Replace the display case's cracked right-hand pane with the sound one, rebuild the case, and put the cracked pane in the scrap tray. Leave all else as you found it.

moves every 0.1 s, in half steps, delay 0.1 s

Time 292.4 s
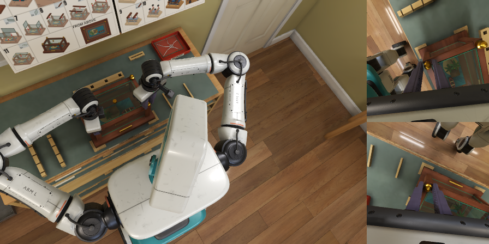C568 R508770364500600500431500427026e582706379 L459770334500600500471500596026e404699282

hold
hold
hold
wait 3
R500500500500544500500 L500500500500546500500
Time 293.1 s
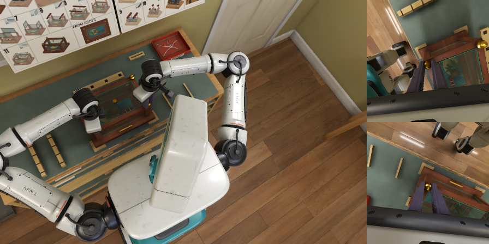C568 R508770364500600500431500427019e582706379 L459770334500600500471500596018e404699282

R500500500500590500500 L500500500500590500500
R500500500500606500500e503484496 L500500500500604500500
R500500500500606500500 L500500500500606500500
R500500500500606500500 L500500500500608500500
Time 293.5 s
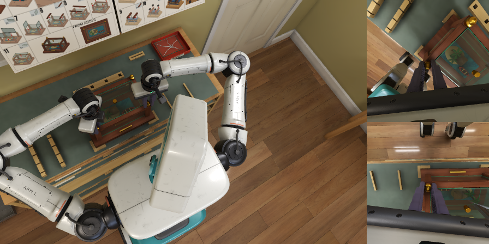C568 R508770364500600500404500472019e582704378 L459770334500600500524500597018e404702283

R500500500502606500500 L500500500500606500500
R500500500502606500500e503482494 L500500500500606500500e499508504
R500500500500606500500 L500500500500606500500
R500500500500606500500 L500500500502606500500
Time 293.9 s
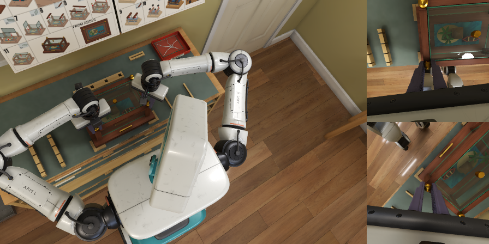C568 R508770364500600500413500550019e582701377 L459770334500600500587500550018e403705284

R500500500500606500500e501480494 L500500500500606500500
R500500500500608500500 L500500502500608500500
R502500500500608500500 L500500502500608500500
R502500500500606498500 L500500500500606500500
